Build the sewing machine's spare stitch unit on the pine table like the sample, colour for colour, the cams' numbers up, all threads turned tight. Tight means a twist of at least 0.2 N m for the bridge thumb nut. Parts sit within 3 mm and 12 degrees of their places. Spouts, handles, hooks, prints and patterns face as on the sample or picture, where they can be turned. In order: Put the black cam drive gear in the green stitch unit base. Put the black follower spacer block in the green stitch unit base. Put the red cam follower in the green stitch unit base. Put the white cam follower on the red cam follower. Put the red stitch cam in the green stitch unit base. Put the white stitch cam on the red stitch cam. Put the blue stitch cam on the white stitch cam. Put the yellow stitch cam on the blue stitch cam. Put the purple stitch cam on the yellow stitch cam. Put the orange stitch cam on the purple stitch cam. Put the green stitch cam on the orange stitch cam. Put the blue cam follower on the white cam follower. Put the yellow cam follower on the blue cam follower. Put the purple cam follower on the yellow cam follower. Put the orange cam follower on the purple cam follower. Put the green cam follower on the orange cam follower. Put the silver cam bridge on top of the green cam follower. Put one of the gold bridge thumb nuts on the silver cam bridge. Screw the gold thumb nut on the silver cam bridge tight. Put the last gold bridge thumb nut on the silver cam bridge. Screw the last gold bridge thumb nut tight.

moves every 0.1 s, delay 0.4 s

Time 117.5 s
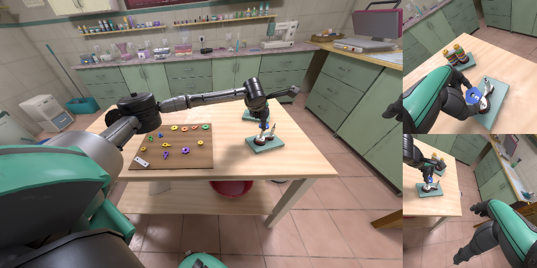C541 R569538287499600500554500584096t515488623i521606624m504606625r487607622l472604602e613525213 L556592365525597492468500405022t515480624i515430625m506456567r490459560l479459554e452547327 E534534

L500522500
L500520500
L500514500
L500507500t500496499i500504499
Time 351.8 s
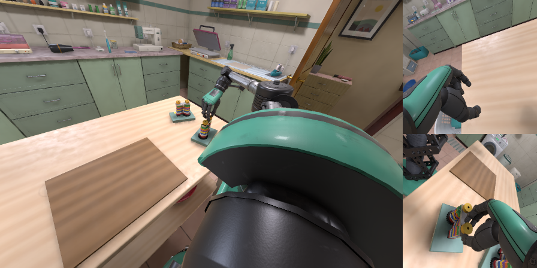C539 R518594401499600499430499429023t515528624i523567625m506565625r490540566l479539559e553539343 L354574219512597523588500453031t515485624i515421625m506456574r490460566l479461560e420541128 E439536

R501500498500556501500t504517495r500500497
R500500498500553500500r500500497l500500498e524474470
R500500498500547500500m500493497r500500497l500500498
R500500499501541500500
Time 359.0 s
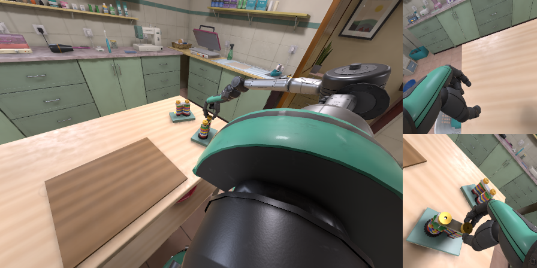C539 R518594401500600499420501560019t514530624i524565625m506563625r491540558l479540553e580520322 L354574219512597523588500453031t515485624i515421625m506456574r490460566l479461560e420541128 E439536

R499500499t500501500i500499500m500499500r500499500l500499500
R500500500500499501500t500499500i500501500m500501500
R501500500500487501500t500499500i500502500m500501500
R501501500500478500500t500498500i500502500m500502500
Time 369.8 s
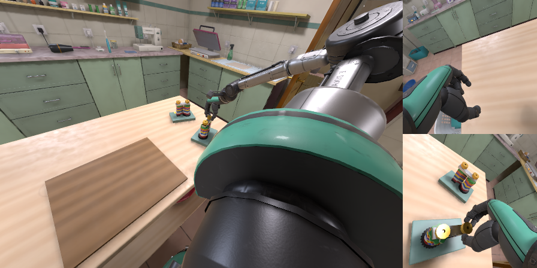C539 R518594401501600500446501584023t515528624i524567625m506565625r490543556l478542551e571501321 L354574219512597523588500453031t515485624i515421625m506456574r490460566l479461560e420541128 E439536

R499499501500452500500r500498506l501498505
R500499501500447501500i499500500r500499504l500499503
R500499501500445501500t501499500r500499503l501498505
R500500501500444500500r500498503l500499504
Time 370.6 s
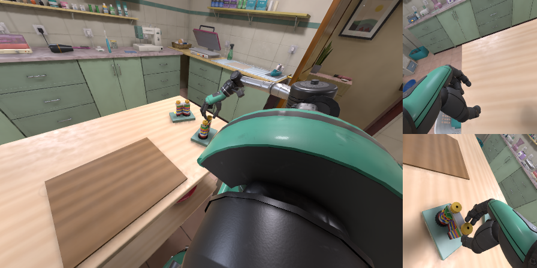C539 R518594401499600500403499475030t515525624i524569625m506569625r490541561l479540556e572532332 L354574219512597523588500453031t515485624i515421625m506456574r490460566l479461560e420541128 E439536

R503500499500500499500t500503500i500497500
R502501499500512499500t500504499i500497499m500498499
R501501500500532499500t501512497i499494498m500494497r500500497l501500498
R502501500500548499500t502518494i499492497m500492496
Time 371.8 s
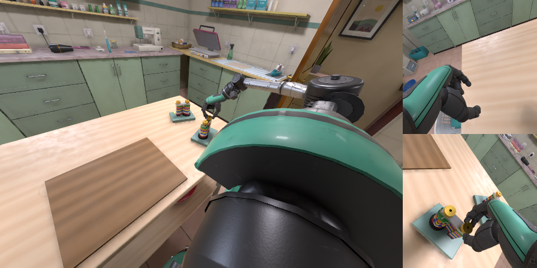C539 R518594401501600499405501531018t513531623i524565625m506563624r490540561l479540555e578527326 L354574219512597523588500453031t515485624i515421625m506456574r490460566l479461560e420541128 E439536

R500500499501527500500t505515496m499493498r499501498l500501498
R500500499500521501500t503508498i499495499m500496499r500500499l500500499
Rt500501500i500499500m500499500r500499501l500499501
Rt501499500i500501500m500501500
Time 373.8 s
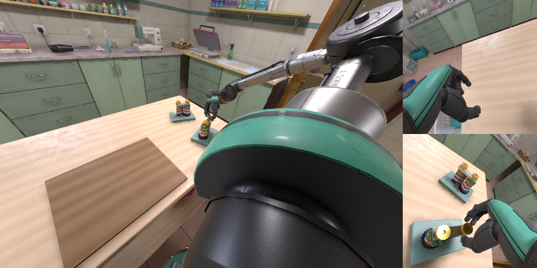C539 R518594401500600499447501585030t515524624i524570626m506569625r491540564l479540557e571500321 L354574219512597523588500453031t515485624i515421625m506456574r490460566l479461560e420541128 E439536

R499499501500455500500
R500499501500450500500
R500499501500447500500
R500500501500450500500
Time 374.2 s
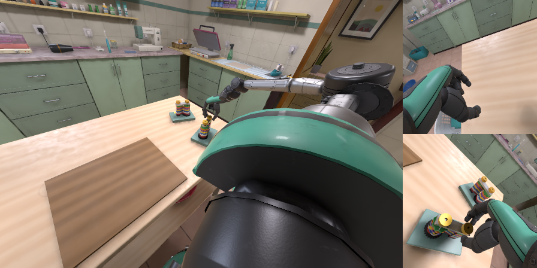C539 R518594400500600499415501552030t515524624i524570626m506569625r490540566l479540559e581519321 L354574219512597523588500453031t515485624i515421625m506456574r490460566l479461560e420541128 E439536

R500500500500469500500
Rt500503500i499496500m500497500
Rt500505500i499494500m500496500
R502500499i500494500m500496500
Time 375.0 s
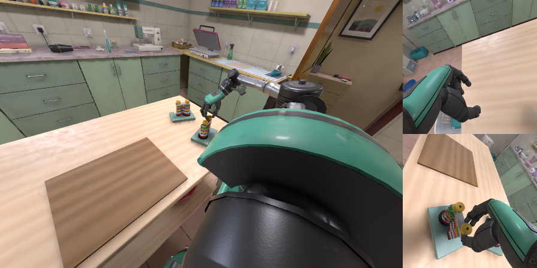C539 R518594401499600499407499465024t514527624i523565626m506566625r490540566l478539560e567534336 L354574219512597523588500453031t515485624i515421625m506456574r490460566l479461560e420541128 E439536

Rt501514496i499491498m500495497r500501499l501500499
Rt502524493i498487497m499491496r500500497l501500497
Rt502523492i498487496m499489495
Ri498487496m500490496r500500497
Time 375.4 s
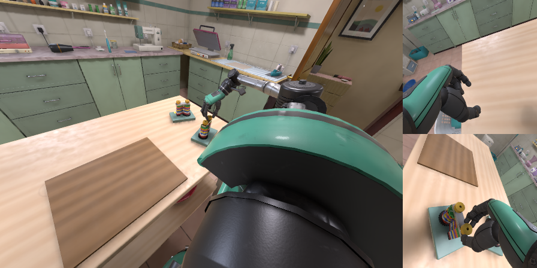C539 R518594401500600499406499465023t515526625i524564625m506563626r490540566l478539560e567534336 L354574219512597523588500453031t515485624i515421625m506456574r490460566l479461560e420541128 E439536

Rr500500497l501500498
Rt503521493i497486495l501500498
Rr500500497l500500498
Rr500501497l500500498
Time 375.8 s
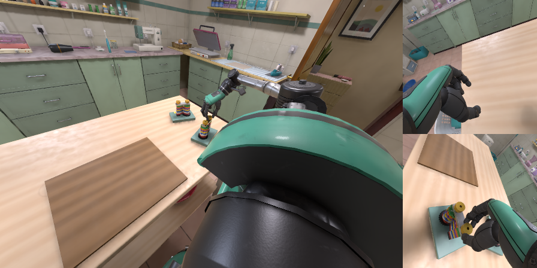C539 R518594401500600499406499465018t515530624i525563626m506562625r490540563l479540557e567534336 L354574219512597523588500453031t515485624i515421625m506456574r490460566l479461560e420541128 E439536

R500500500500501500500
R501500500500507500500r500501497l500501498
R501500500501513500500
R501500500501516500500
R501500500500517500500t504524491i497485495m499489495r500501499l500501499
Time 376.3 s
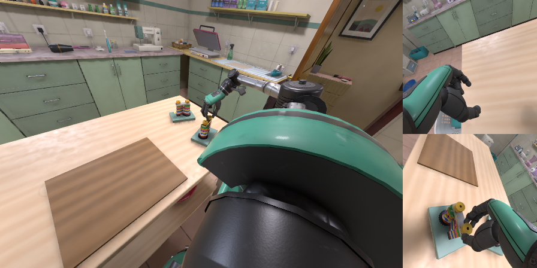C539 R518594401500600499406499465018t515529624i524563625m507562625r490540559l479540554e567534336 L354574219512597523588500453031t515485624i515421625m506456574r490460566l479461560e420541128 E439536

R500500501500518500500t506527490i497484494m499487494l500501499
R500500501500517500500t508530488i497483493m499485493r500502499l500501499
R500500501500512500500t509530488
R501500501500508500500t510530488i496484494
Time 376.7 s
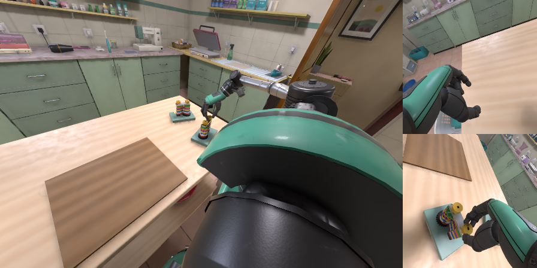C539 R518594401500600500401500483018t512530624i524562625m507563625r490541557l478541552e571533333 L354574219512597523588500453031t515485624i515421625m506456574r490460566l479461560e420541128 E439536

R501500501501506500500
R501500501501506500500
R501500501500506500500t511530488i497483494
R500500501500506500500
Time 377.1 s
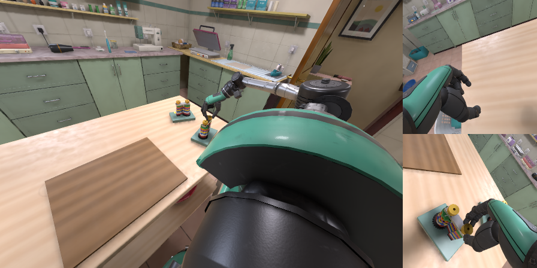C539 R518594401500600499400500503017t510530624i525561625m507563625r490543556l478542551e575530329 L354574219512597523588500453031t515485624i515421625m506456574r490460566l479461560e420541128 E439536

R500500501500506500500t512530487m498484493
R501500501500507500500
R501500501500507500500t513531487
R500500500500497500500
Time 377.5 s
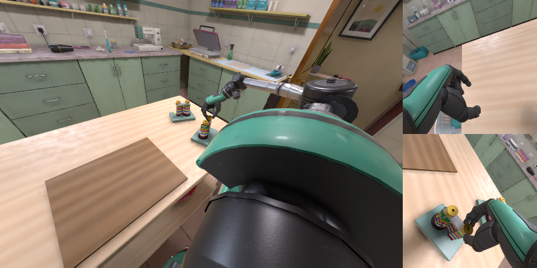C539 R518594401500600500401500511018t511530624i525561625m507563625r490543556l478542551e577529328 L354574219512597523588500453031t515485624i515421625m506456574r490460566l479461560e420541128 E439536

hold
Rt514531488i495483493
hold
hold
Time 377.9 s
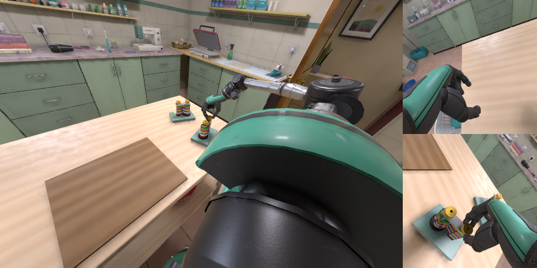C539 R518594401500600500402500518017t511530624i525561625m506563625r490543556l478542551e578528326 L354574219512597523588500453031t515485624i515421625m506456574r490460566l479461560e420541128 E439536

Rt507517495i499491497m500493497
Rt500501500i501500500m500501500
Rt500499500i501501500
Ri500501500m500502500
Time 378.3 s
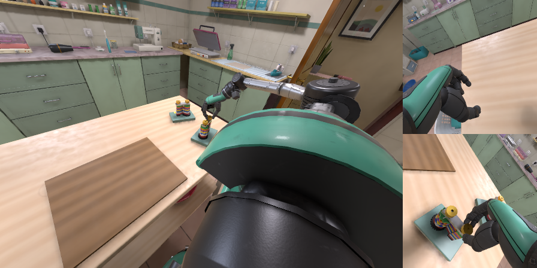C539 R518594401500600500401500513018t513529624i523562625m506562625r490543556l478542551e578529327 L354574219512597523588500453031t515485624i515421625m506456574r490460566l479461560e420541128 E439536

Rt501499500i500502500m500502500
Rt501498500i500502500m500502500
Rt502492499i500510499m500508500r500500503l501498502
Rt502493500i499509499m500506500r500499504l500499503
Rt502496500i499506500r500498507l501498506
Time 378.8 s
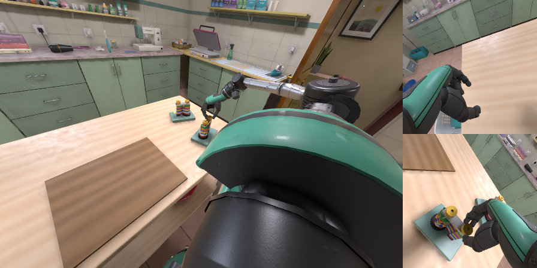C539 R518594401500600500401500514023t512527624i525564626m506565625r490543556l478542551e578529327 L354574219512597523588500453031t515485624i515421625m506456574r490460566l479461560e420541128 E439536

Rl500500504
Rt501501500r500500503l500500502
Ri500499500r500500502l500500502
Rr500500502
hold
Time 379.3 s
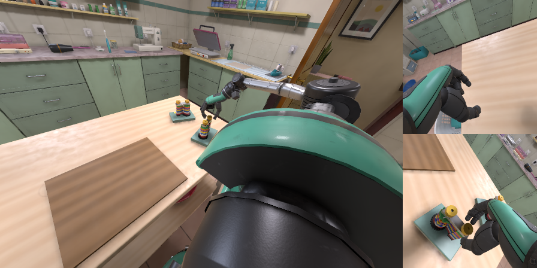C539 R518594401500600500401500514037t514520624i524573625m506572625r490541560l478540555e578529327 L354574219512597523588500453031t515485624i515421625m506456574r490460566l479461560e420541128 E439536

Rr500499501l501500501
R501493501500501500500r500499501
R504483502500504500500
R510478506500509500500t500494500i500506500m500507500l500499501
R517480510500516500500t500493500i500507500
R524484515500521500500m500506500
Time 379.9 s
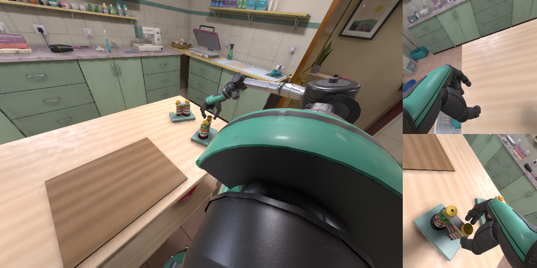C539 R518594401500600500401500514036t515521624i524572625m506572625r490541565l478540559e578529327 L354574219512597523588500453031t515485624i515421625m506456574r490460566l479461560e420541128 E439536

R527485517500524500500
R529486518500526500500
R529486518500526500500
R528486518500525500500
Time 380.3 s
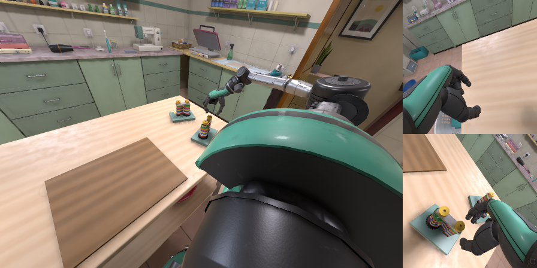C539 R522586403500600500404500527045t515517624i524577625m506577625r490540566l479539560e580526324 L354574219512597523588500453031t515485624i515421625m506456574r490460566l479461560e420541128 E439536

R526486517500524499500
R522488514500521499500
R518490512501517500500
R512494508501511500500
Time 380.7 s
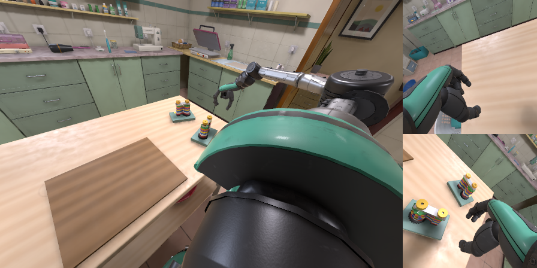C539 R533580411499600499420500560050t515514624i524579625m506579625r490540566l479539560e582522320 L354574219512597523588500453031t515485624i515421625m506456574r490460566l479461560e420541128 E439536

R506497503
hold
hold
hold
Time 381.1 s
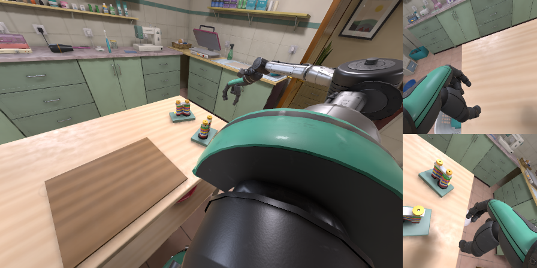C539 R543575418500600499443500582050t515514624i524579625m506579625r490540566l479539560e582516319 L354574219512597523588500453031t515485624i515421625m506456574r490460566l479461560e420541128 E439536

hold
hold
hold
hold
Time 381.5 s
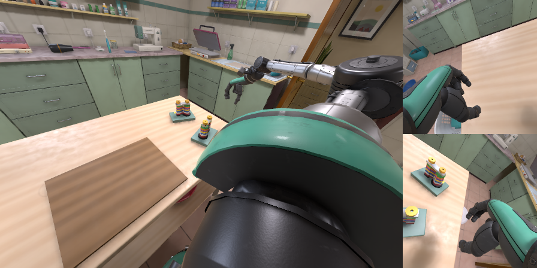C539 R545575419500600500446500584050t515514624i524579625m506579625r490540566l479539560e581516319 L354574219512597523588500453031t515485624i515421625m506456574r490460566l479461560e420541128 E439536

hold
hold
hold
hold
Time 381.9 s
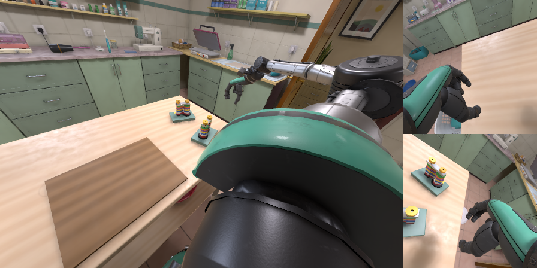C539 R545575418500600500446500584050t515514624i524579625m506579625r490540566l479539560e581516319 L354574219512597523588500453031t515485624i515421625m506456574r490460566l479461560e420541128 E439536

hold
hold
hold
hold
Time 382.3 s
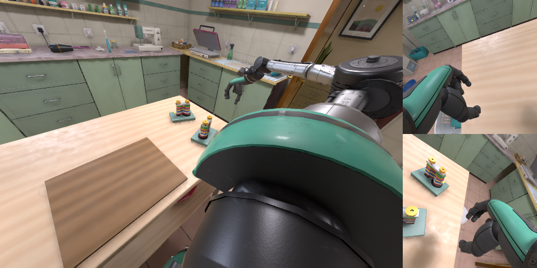C539 R545575418500600500446500584050t515514624i524579625m506579625r490540566l479539560e581516319 L354574219512597523588500453031t515485624i515421625m506456574r490460566l479461560e420541128 E439536

done
